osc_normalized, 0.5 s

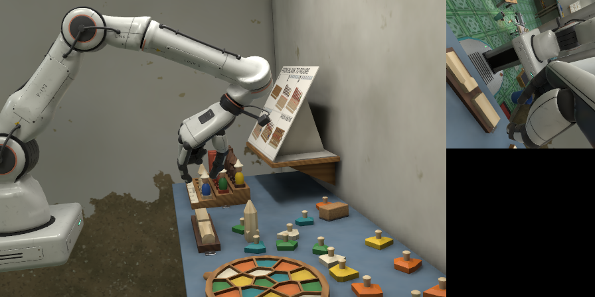R 521 35 143, -7 43 -90, -98 -20 -2, 27, tips 21 33 176, 21 100 178, 9 62 105, -14 57 94, -30 55 85. Base. Camera 436 -1289 433, 11 98 -17, 99 -12 -8

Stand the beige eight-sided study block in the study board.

[-0.036, -0.560, -0.190, 0.456, 0.054, -0.249, 0.61, 0.000, 0.000, 0.000, 0.000, 0.000, 0.000, 0.000, 0.000, 0.000, 0.000, 0.000, 0.000, 0.000, 0.000, 0.000, 0.000, 0.000, 0.000]
